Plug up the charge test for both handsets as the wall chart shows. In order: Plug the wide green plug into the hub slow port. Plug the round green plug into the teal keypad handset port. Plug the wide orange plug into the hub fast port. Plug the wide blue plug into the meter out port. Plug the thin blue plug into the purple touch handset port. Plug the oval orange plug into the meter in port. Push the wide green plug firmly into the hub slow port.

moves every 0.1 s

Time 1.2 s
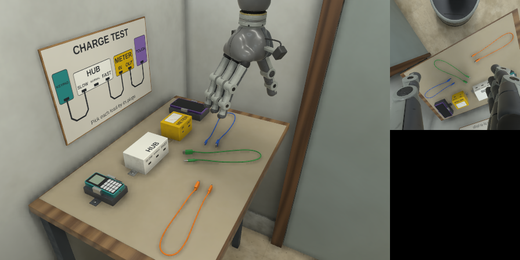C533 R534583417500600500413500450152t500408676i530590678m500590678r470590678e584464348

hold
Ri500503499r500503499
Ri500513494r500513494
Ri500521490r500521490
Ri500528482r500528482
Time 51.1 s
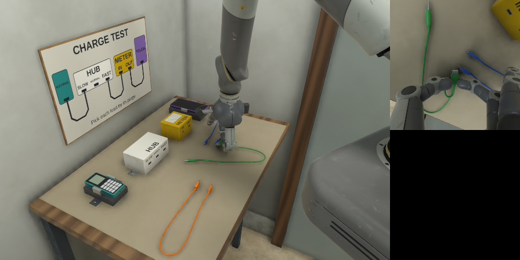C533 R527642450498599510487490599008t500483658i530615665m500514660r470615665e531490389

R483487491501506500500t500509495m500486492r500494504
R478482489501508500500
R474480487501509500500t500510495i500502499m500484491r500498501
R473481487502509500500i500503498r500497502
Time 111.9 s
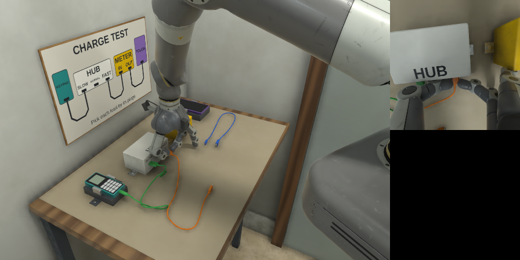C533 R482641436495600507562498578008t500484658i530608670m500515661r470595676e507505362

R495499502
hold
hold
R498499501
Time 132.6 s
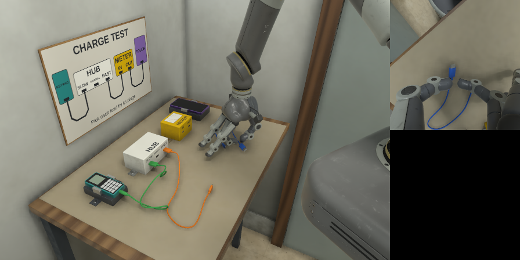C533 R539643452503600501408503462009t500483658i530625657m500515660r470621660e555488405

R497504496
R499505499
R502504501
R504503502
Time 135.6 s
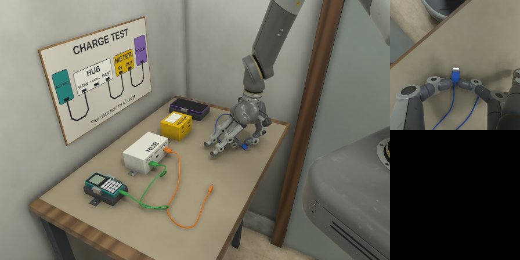C533 R543647453492600497407491463010t500482658i530625657m500516660r470620661e568491412

Rt500502499i500496504r500502498
Ri500494505r500502499
Ri500497503m500496499
R500500499t500502499r500502499
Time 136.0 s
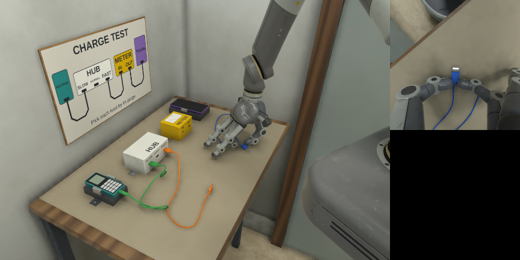C533 R543647453492600497408491463009t500483657i530620661m500515659r470620661e568491413

R500497500i500498501r500499500
R500494500i500499500r500498502
R501490500t500503499i500499501m500495498r500499501
R501489500t500504498i500497502m500494497r500502498
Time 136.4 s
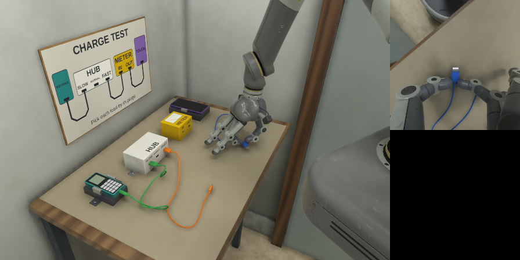C533 R543644453492600497408491463009t500483657i530620661m500515660r470618663e568489411

R500491500i500496503m500493497r500501499
R499494500t500505497i500497502m500492496
Ri500497502r500497502
Rt500506497m500491495r500496503
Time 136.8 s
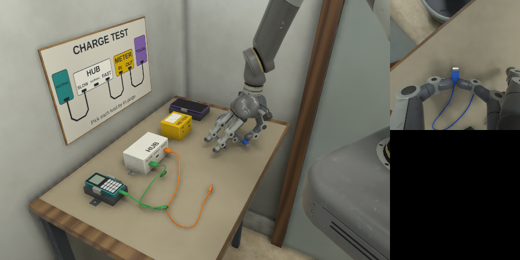C533 R543642453492600497408491463008t500483657i530615665m500514660r470617663e568487410

Rt500507497i500497502m500490495r500496503
Ri500497502m500489495r500495503
R500496500i500497502m500488494
R499488501t500508496i500497502m500487493r500496503
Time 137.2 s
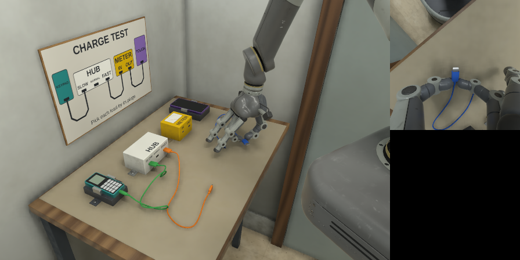C533 R543641453492600496408491463008t500483658i530612667m500515661r470612667e569487410

R496482502500506500500
R492481503499517501500t500509495i500498502m500485492r500497502
R490484503499526502500
R490489504500530502500t500510495i500497502m500484491
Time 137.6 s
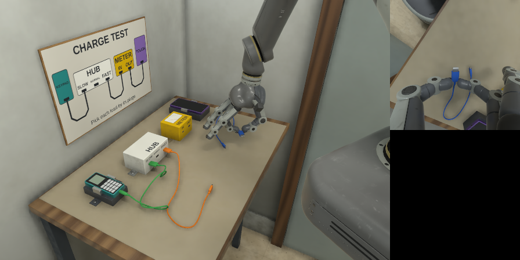C533 R539633455489599499401489492008t500483658i530610669m500514661r470609669e567482405

R490494503500531501500t500510494i500498501m500483490r500498501
R490496503500530502500
R490496503500530502500t500511494i500498501m500482489r500497502
R491497504501531502500t500511493i500497502m500481488
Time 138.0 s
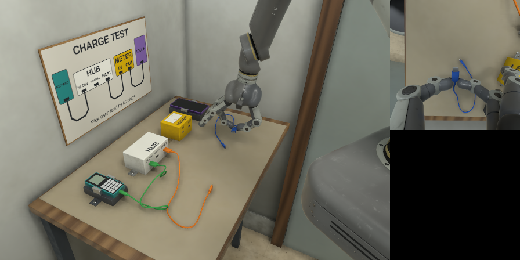C533 R535631456487599504409486538008t500483658i530607670m500515661r470606670e562480401

R490499503501531501500
R489500503501530501500t500512493i500497502m500480487r500497501
R489500503501530501500e473502486
R490500503502531501500t500513492i500498501m500478486r500497501
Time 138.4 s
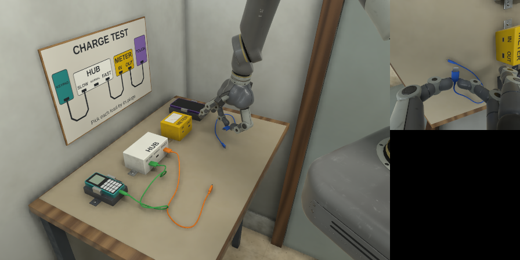C533 R531631458489599510433485572008t500483658i530604672m500515661r470603672e551481396

R488500504502531501500
R488501504502530501500t500514492i500498501m500477485r500498502
R488503504502530500500t500514491i500497501m500476484r500498502
R486503505502531500500
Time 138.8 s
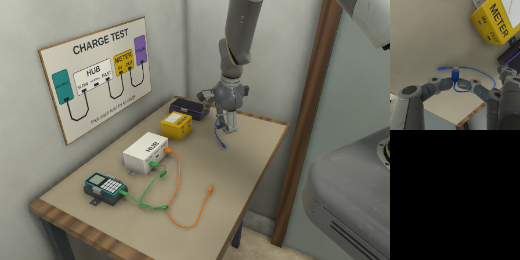C533 R525632460495598518480482596008t500484658i530601673m500515661r470601673e538484389

R485504506503531499500t500515491i500497501m500475483r500497501
R484505506503530499500t500515490i500497501m500474482r500497501
R481506507502530499500
R479508509502531499500t500516490i500498501m500473481r500498501
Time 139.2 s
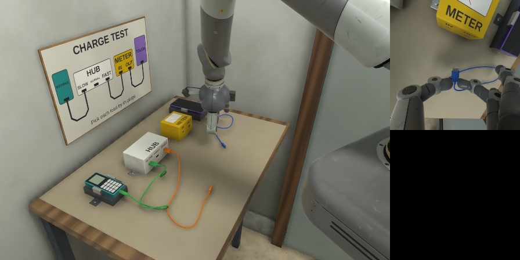C533 R519633463504598520521479596008t500484658i530598674m500515661r470598674e520496379

R476512511502526499500t500517489i500498501r500498501
R474515512502516499500
R478513511501507500500i500498501m500472480r500497501
R486509508
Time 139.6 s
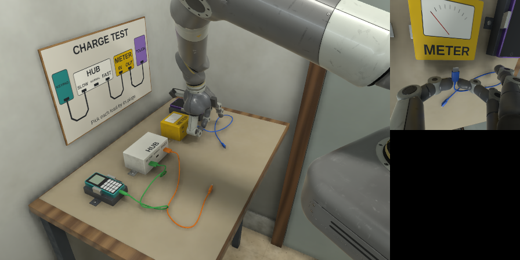C533 R509639468511597520546477586008t500484658i530596675m500515661r470596675e509512376

R493505504
R497502501501500500500
hold
hold
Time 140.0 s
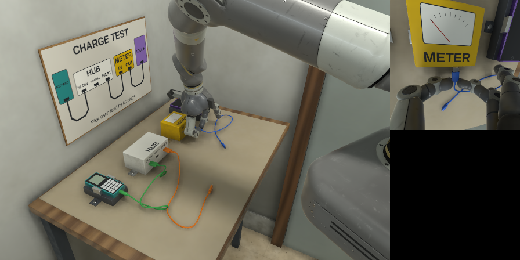C533 R507640469511597520546477586008t500484658i530596676m500515661r470594676e509514376

hold
hold
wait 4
R497499502e498504500
R494499505499499500500e498507501
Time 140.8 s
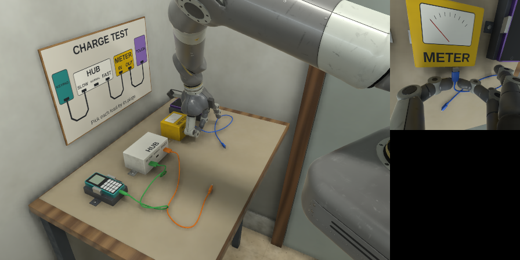C533 R506640469511597520546477586008t500484658i530596676m500515661r470594676e508515376

R494499504e499505502
R496499503
hold
R499500501
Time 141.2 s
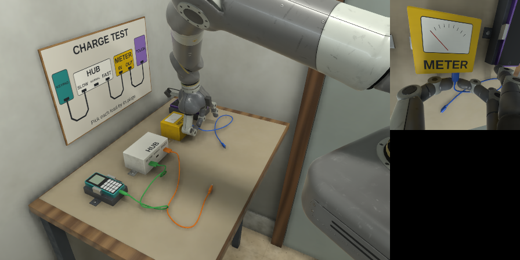C533 R504640471511597520545477586008t500484658i530596676m500515661r470594676e508516377

R498501501
R498500501
R498499501
R497500501
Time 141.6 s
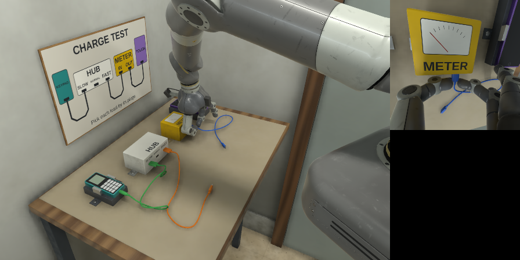C533 R504640471511597520545477586007t500484658i530596676m500515661r470594676e508517377

R497500501
R496499502
R495499502
R495500502
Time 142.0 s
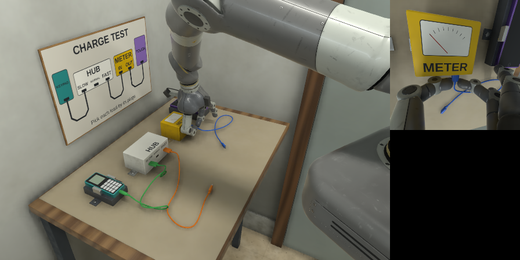C533 R503640471511597520545477586007t500484658i530596676m500515661r470594676e508517377

R494500502
R494499503
R493499503
R493499503
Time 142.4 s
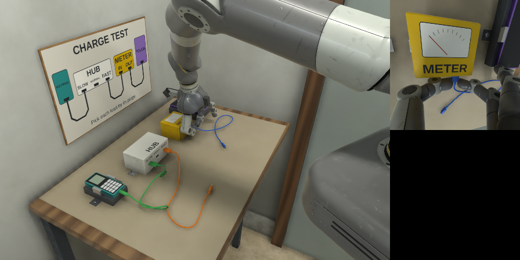C533 R503640472512597520545477586007t500484658i530596676m500515661r470594676e508518377

R493499503
hold
hold
hold
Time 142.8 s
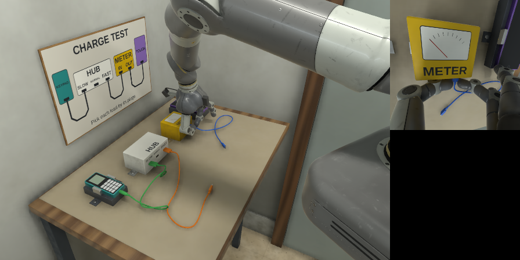C533 R502640472512597520545477586007t500484658i530596676m500515661r470594676e508518377

hold
hold
R495499501
R494499502
hold
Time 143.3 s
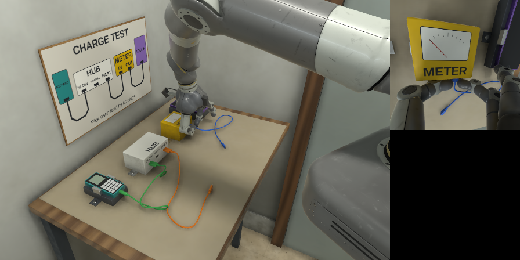C533 R502640472512597520545477586007t500484658i530596676m500515661r470594676e508518377

R494499502t500516490i500499501m500472479
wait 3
R496499501
R499499500t500512493m500478485
Rt500504498m500492496
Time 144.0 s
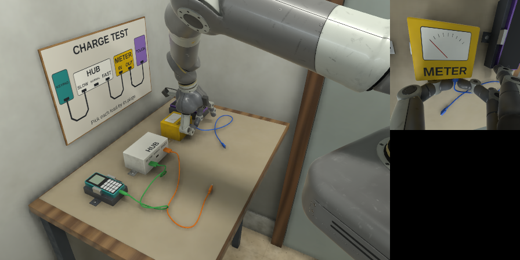C533 R502640472511597520545477586007t500484658i530595676m500515661r470594676e508518377

R499500499t500499500i500501500m500501500
Rt500498500i500501500m500502500
R499500500t500497500i500499500m500503500
Rt500497500i500499500
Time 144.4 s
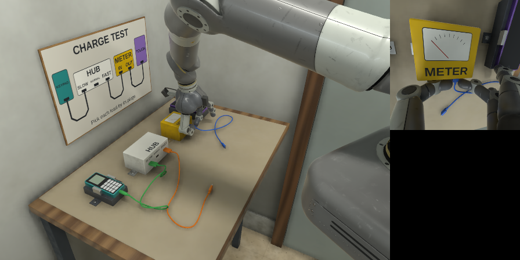C533 R502640472511597520545477586010t500483658i530596676m500516661r470594676e508518377

Ri500501499r500502499
hold
R501500500
R503499498i500511494m500500499r500512494
R506497496t500504500i500528481m500495499r500529482
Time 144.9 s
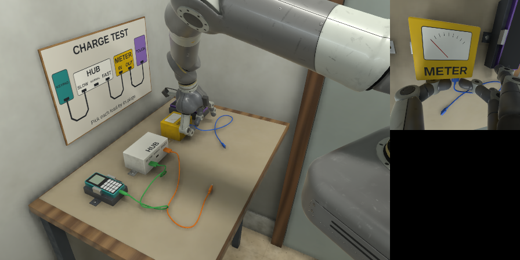C533 R502640472511597520545477586014t500481658i530598675m500518661r470598674e508517377

R510492495t500504498i500524484m500492496r500525484
R514486493500497500500t500503500i500519487m500496499r500518487
R519481489499484501500t500504498i500505496m500493496r500504497
R523480486497471501500t500509495i500496504m500486492r500495504
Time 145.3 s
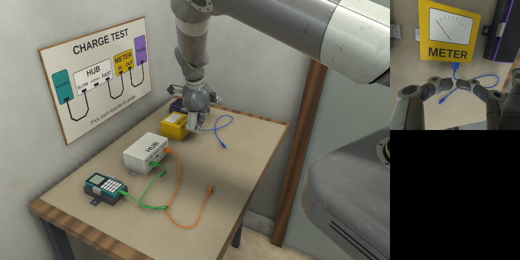C533 R508635468508598521536478591004t500484657i530623658m500512659r470624658e512507376

R523485488495463501500t500501500i500501499m500498500r500500499
R519491491494458500500t500504498i500497503m500495498r500499501
R515495492495456500500t500498502i500504496m500506504r500505495
R513496492495457499500t500498502
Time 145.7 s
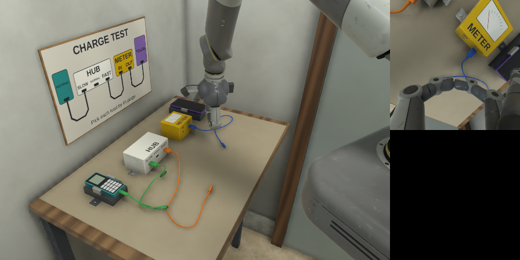C533 R516630463496599515475484596000t500487656i530621660m500507657r470623658e530489386

R512497493495457498500t500498502e531489520
R510499494495457497500
R510502494496457497500r500503497
R510502495496457497500r500503497
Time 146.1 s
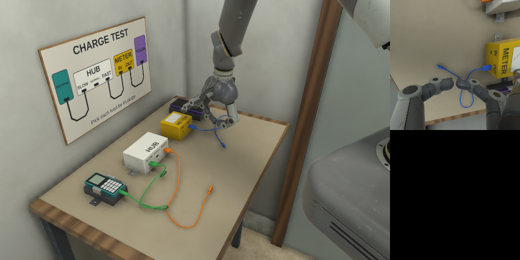C533 R521629460493600506420491560003t500485658i530625657m500512660r470619662e543485394

R509504494497457496500r500503497
R508506494498457495500r500506494
R507508494499458495500r500507494
R506511495500459496500e502505507
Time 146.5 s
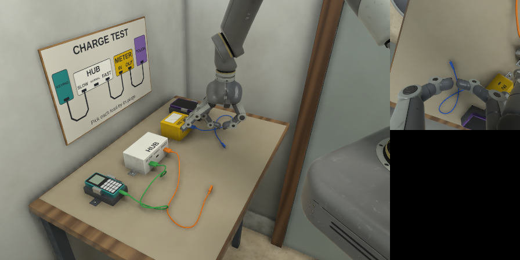C533 R525632457499600500400499497004t500485658i530625657m500512660r470619662e548486399

R504517496501465497500r500503497
R501522498501474497500r500503497
R499521499500486498500r500503497
R497515501r500503497
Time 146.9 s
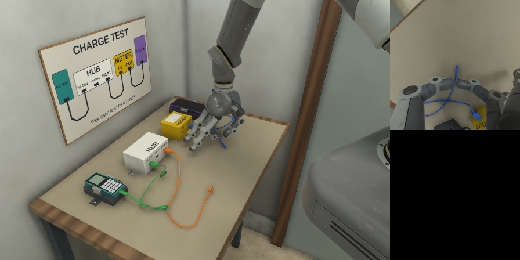C533 R526640456503600500410503457004t500485658i530625657m500512660r470621661e547491403

R498508501501500500500r500503497
Rr500505496
Rr500503497
hold
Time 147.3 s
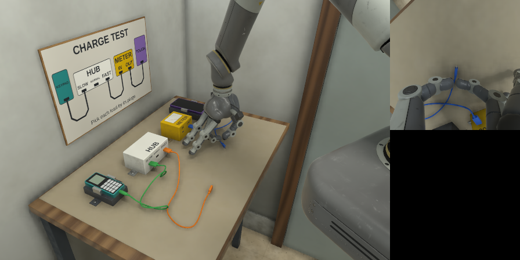C533 R525642456503600501410503457004t500485658i530625657m500512660r470621660e546492404

Rr500505496
Rr500505496
hold
hold
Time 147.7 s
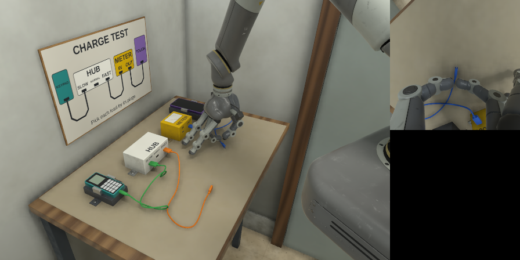C533 R525642456503600501410503457004t500485658i530625657m500512660r470624658e546492404

R504502499497501505500
R508504498495502510500
R511504500495503512500
R508504500495502511500
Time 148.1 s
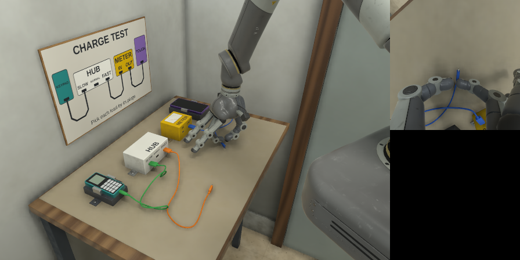C533 R527644456494600497409493459004t500485658i530625657m500512660r470625657e558492410

R504504499497501507500
R501504499
R498502499
R496501498m500501501
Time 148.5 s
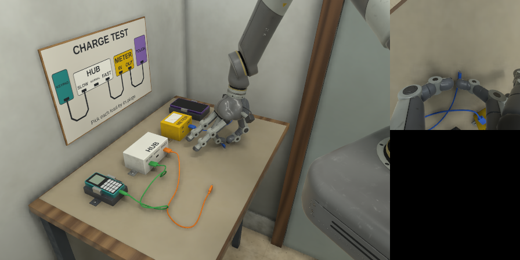C533 R528645455486599494409484461003t500485658i530625657m500512659r470625657e564494413

R495502498
R495503497
R495504497m500502502
R496504498
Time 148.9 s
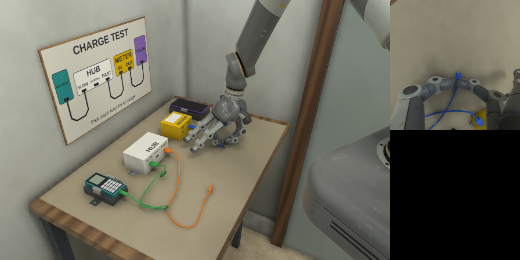C533 R526646454486599494409484461004t500485658i530625657m500513660r470625657e563494413

Rm500501501
R499501500
hold
hold
Rm500503502
Rm500503503
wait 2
R499501500m500503503
R498501500m500504503
